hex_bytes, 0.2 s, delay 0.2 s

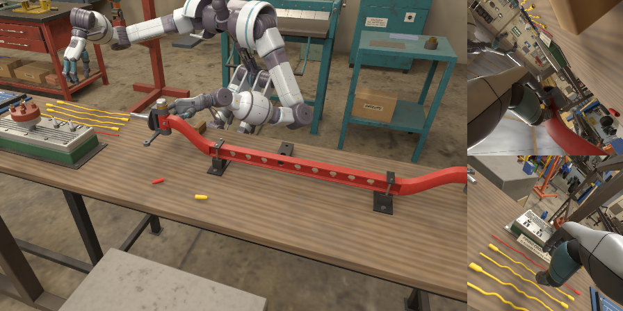R -691 554 1405, -7 100 2, -29 0 -96, 55, tips 21 21 153, 30 96 155, 6 96 154. L -248 620 1139, -36 -7 -93, 93 0 -36, 10, tips 22 -38 153, 30 -65 153, 5 -71 155. Base. Camera 1578, 0 58 82, 100 1 0

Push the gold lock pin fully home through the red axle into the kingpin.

8008008008008008008AA800800800800800800800800800800800800800800800C617FD84080180076780E80E7907F7800800800
